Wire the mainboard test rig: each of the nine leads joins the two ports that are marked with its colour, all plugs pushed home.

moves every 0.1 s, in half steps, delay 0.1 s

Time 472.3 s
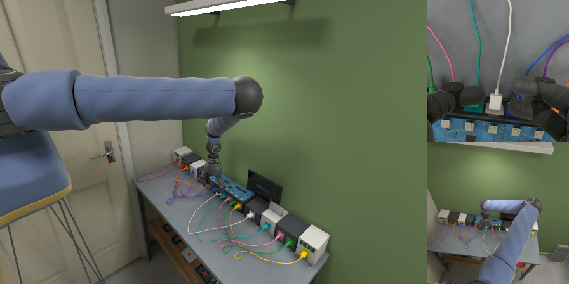C525 R503687485500600500429500570028t500474659i515524660m485524660e519537398

R499512488500500516500
R498516484500500520500
R500518482500500522500
R500520482500500522500
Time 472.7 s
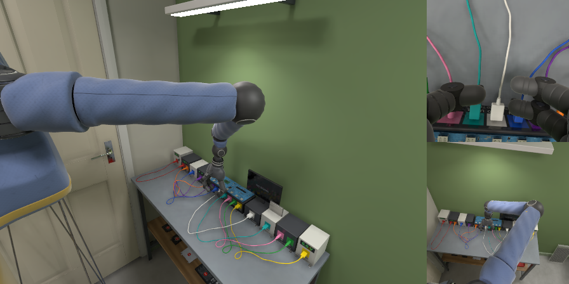C525 R503690482487599500430491570028t500474659i515524660m485524660e520541394

R500518484500502522500
R498520484500504522500
R499518488500502518500
R499516492501502514500
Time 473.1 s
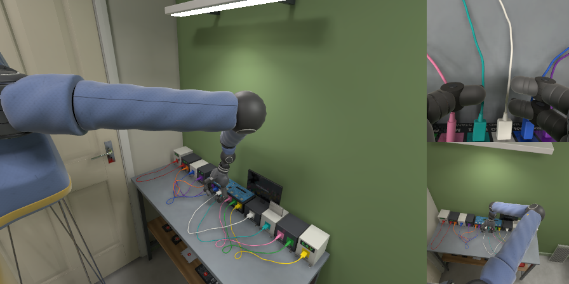C525 R503695479471596500433480572028t500474659i515524660m485524660e521546390

R498516496499502508500
R500516498
R500516502e494510517
R500514502
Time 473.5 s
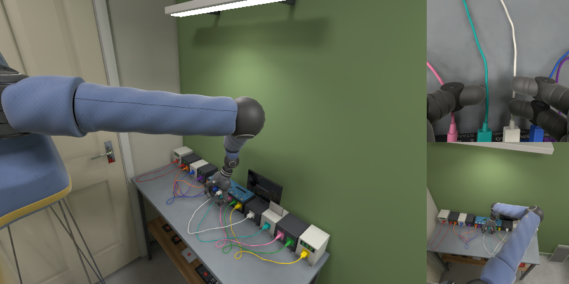C525 R503699478466594500435477572028t500474659i515524660m485524660e521550390

R504506504
R506502505
R505498507m500501500
R505496509
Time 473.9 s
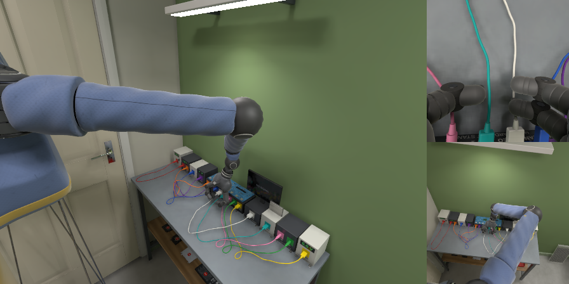C525 R504701479466594500435477572028t500474658i515524660m485524660e520551392

R505494509
R505492509
R507492509
R507492509
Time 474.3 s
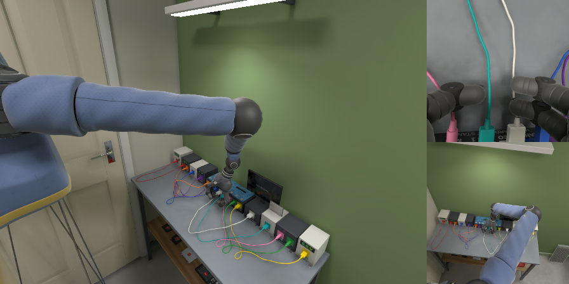C525 R505701480466594500435477572029t500474659i515524660m485525660e520552393

R507490509m500499499
R509490509
R511490511m500498499
hold
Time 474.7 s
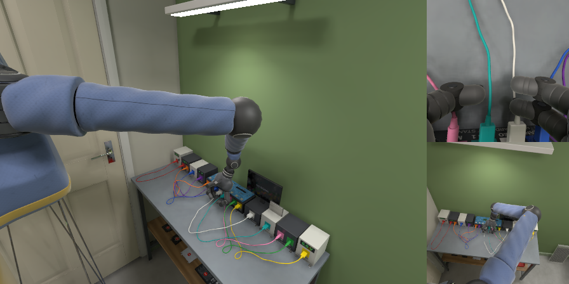C525 R506701480466594500435477572029t500474659i515524660m485526661e519552394

R509490511
Rm500497498
hold
Rt500501500
R507490509
R502490504m500497498
R494490497t500502499m500496498
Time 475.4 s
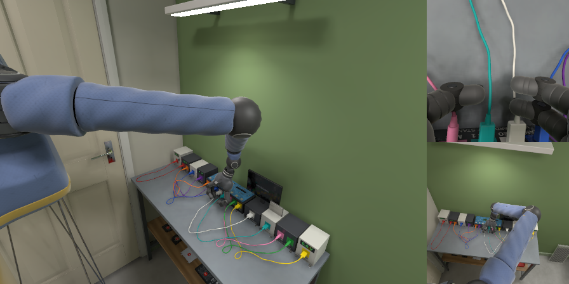C525 R506701480466594500434476572029t500473659i515524660m485526661e519552394

R487488493
R485486490m500497498
R487476493
R492466497500500498500t500499500m500501500
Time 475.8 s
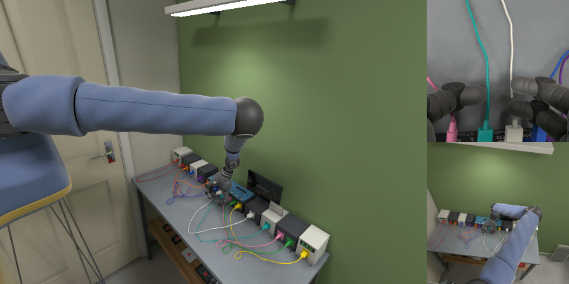C525 R504700479466594500434477572026t500475658i515524660m485522659e520551391

R494466503499498492500m500502501
R495474510499498486500
R493476513500498482500m500502501e498476518
R493478513500498478500
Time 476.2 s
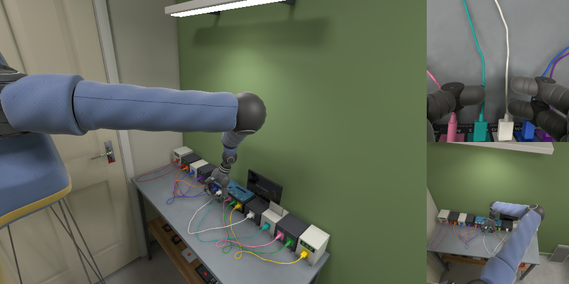C525 R503693480474596500432481571027t500474658i515524660m485524659e521545391

R492476515500498478500
R493478513500498478500
R493480511500498478500
R493480511500498480500
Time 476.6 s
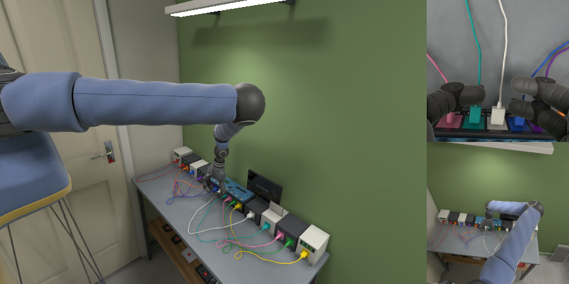C525 R503690483487599500429491570028t500474658i515524660m485524660e520541393

R493484509499498486500
R495488508499500490500
hold
hold
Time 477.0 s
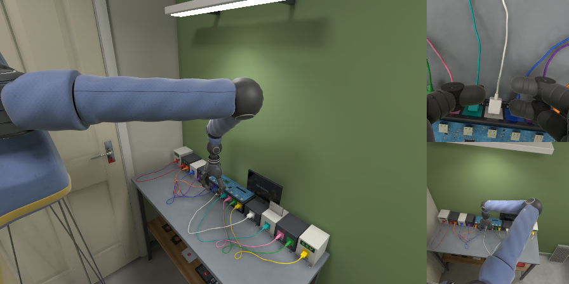C525 R502687485499600500428500570028t500474658i515524660m485525660e519538397

hold
hold
R484496516500500498500
R471496531
R466498537e486506539
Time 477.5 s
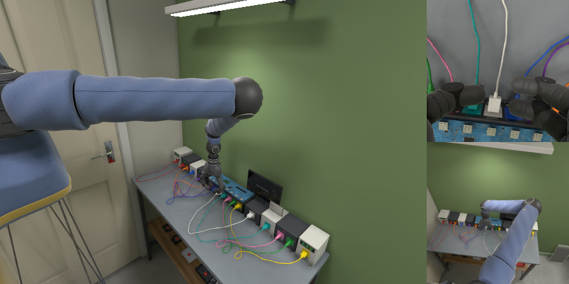C525 R501687486500600500428500570028t500474658i515524660m485525660e519538399

R471498531e489504533
R480498518e492504519
hold
hold
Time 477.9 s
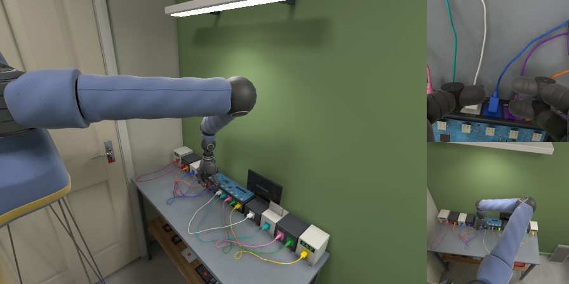C525 R496687492500600499428501570028t500474658i515524660m485525660e517539406

R496500498
hold
hold
hold
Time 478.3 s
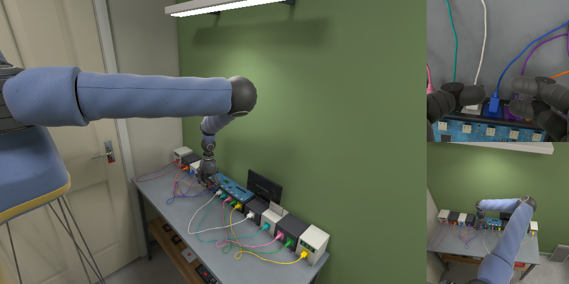C525 R496687492500600500428500570028t500474658i515524660m485525660e517539406

R498496502
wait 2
R496496500
hold
R498500498502500502500
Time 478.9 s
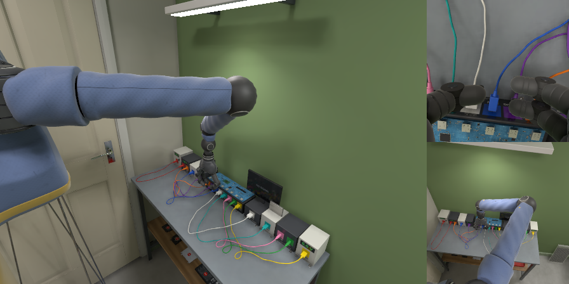C525 R496687493500600500428500570028t500474658i515524660m485525660e517539406

R499504494501500506500
R499510488501500514500
R501516486500502520500
R502520482500502522500
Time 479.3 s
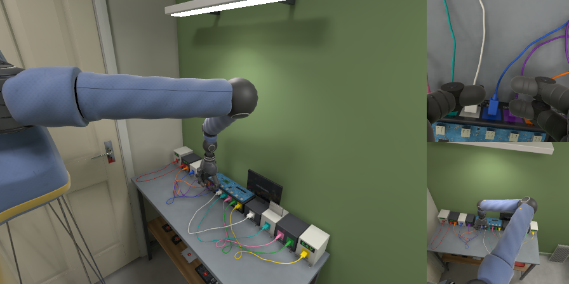C525 R496688492495600500428496570028t500474658i515524660m485525660e518540403

R500520482500502524500
R500520482500502524500
R502520482500502522500
R501518486500502518500
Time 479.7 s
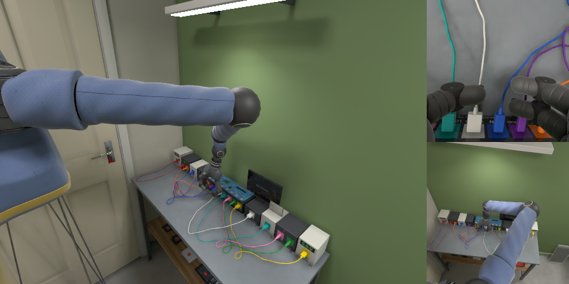C525 R496693488477597500431484571028t500474658i515524660m485525660e519546398

R499516490501502514500
R498518496501502510500
R502518500
R500516502
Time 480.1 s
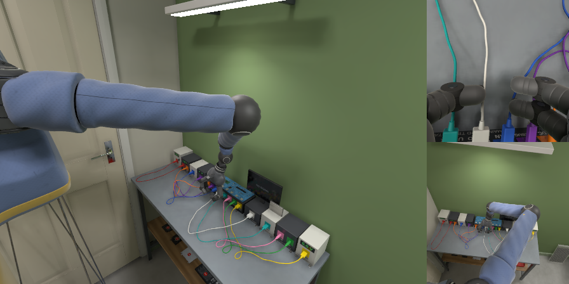C525 R496697486467594501435476572028t500474658i515524660m485525660e519551396

R502510504
R504504504
R505500507
R507498507
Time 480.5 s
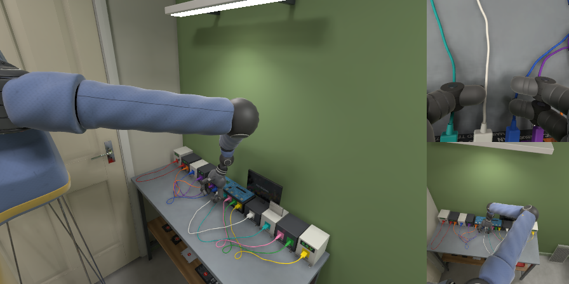C525 R497700486466594501435476572028t500474658i515524660m485525660e518553397

R507496507t500500501m500499500
R507494507
R507492509
R507492509
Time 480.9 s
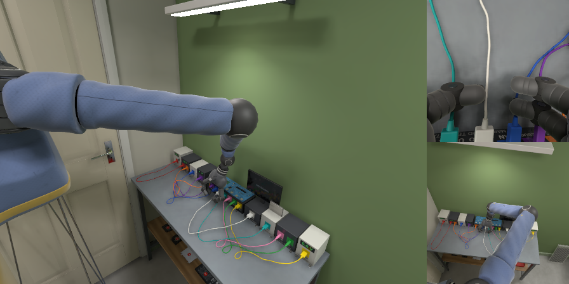C525 R498701487466594501435476572028t500474659i515524660m485526661e518554398

R509492509m500498499
R511490511t500500499
R511490511m500497498
R511490511
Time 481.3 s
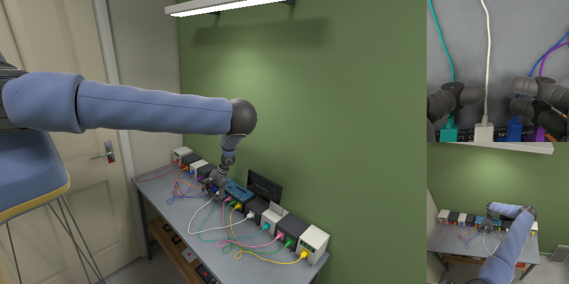C525 R499701488466594500435476572029t500474659i515524660m485526661e517554399

hold
Rm500497497
hold
Rm500497497
R506490505
R498490498m500496497
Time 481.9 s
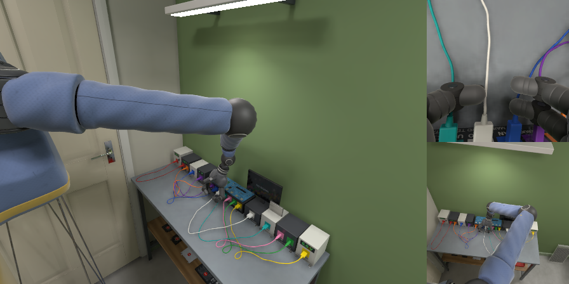C525 R499701488466594500434476572028t500474659i515524660m485525661e517554399

R491490493
R487488491m500497497
R487480491m500498498
R490470495500500498500m500501500
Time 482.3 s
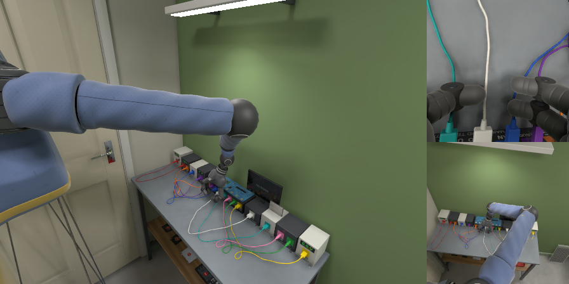C525 R498700487466594501435476572027t500474658i515524660m485522658e518553397

R492466501499500494500m500502502
R493470507499498488500m500503502
R493476511500498484500m500502502
R495476514500498480500
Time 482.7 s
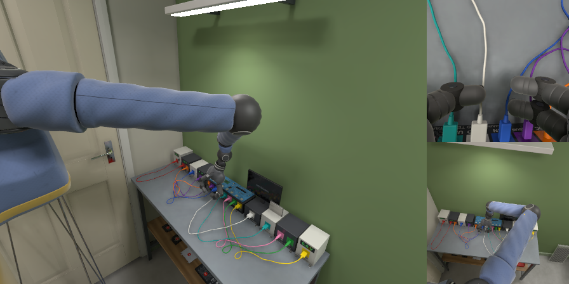C525 R496694487471596501433479571027t500474658i515524660m485523659e519549395

R495476514500498478500
R493478513500498478500e495478528
R493478513500498478500
R493480513500498480500
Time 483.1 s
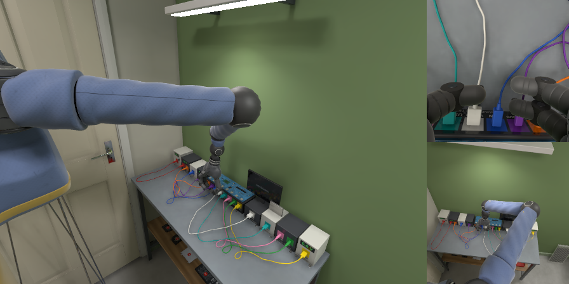C525 R496690490486599501430489571028t500474658i515524660m485525660e519544399

R493482511500500482500
R493486507499500486500
R496490504
R498494502500500496500
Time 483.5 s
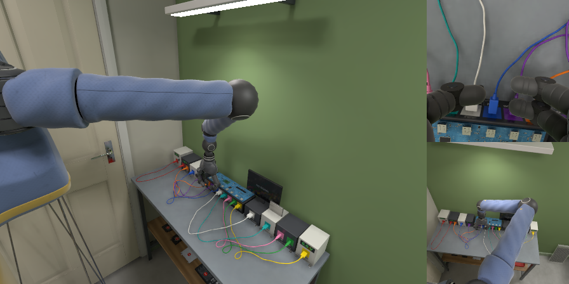C525 R496687492499600501429499570028t500474658i515524660m485525660e517540404

R498496500500500498500
hold
hold
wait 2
R498500498
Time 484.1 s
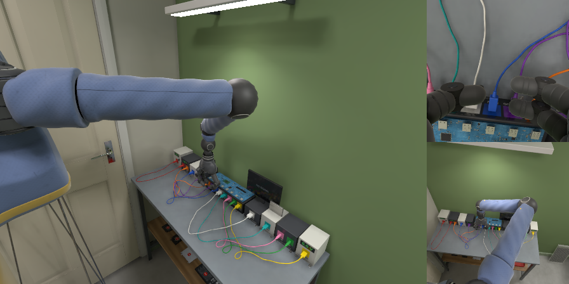C525 R496686493500600501429500570028t500474658i515524660m485525660e517540404

hold
R496498498
hold
hold
